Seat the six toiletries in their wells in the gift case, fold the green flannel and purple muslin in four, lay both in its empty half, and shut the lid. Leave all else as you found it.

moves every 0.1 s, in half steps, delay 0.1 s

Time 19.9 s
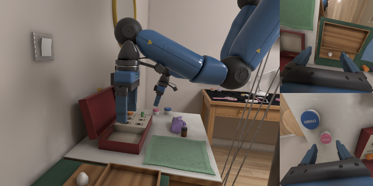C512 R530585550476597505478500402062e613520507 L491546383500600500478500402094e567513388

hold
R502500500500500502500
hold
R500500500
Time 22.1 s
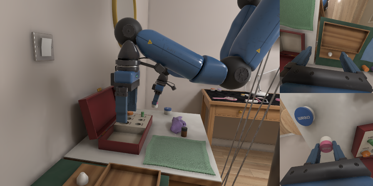C512 R525580545475597506478500402040e612520507 L491546383500600500478500402094e567513388

R433496420
R431498420
R433498420
R433496420
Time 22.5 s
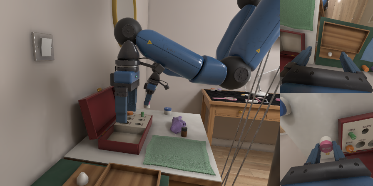C512 R511578528475597506478500402040e603518504 L491546383500600500478500402094e567513388

R435496419
R435496421
R433500420
R436502425
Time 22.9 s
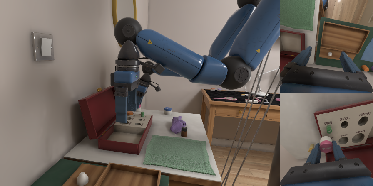C512 R496577510475597506478500402040e590512500 L491546383500600500478500402094e567513388

R451512443
R469522461
R486518481
R497508495
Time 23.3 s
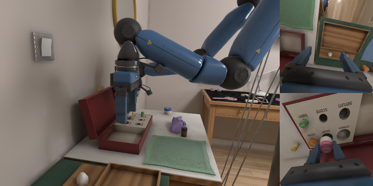C512 R485580497475597506478500402040e577504495 L491546383500600500478500402094e567513388

hold
hold
hold
hold
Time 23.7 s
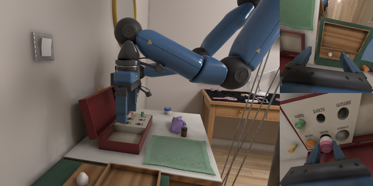C512 R485582496475597505478500402040e576503495 L491546383500600500478500402094e567513388

R502506502
R502512502
R502512500
R502510500
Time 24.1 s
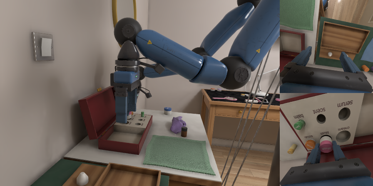C512 R485583497475597505478500402040e576503495 L491546383500600500478500402094e567513388

R500512500
R500514500
R500518500
R500520500
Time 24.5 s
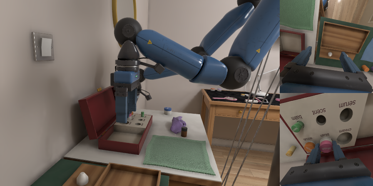C512 R485587497475597505478500402040e575502495 L491546383500600500478500402094e567513388

R500512500
R500502500
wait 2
R502502500500500500508
hold
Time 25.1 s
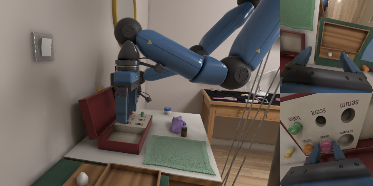C512 R485589497475597505478500402040e573501495 L491546383500600500478500402094e567513388

hold
hold
hold
hold
R500482502
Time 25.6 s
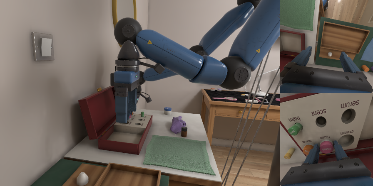C512 R485589497475597505478500402048e573501495 L491546383500600500478500402094e567513388

R499456506
R501442523
R504444550501500504500
R503462574503502507497
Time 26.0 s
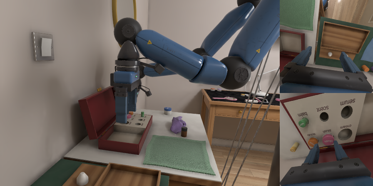C512 R485579500474596506478500402048e577504496 L491546383500600500478500402094e567513388

R502486588503500507500
R502498597501500506500
R502502597500500508500
R501504592502500509496
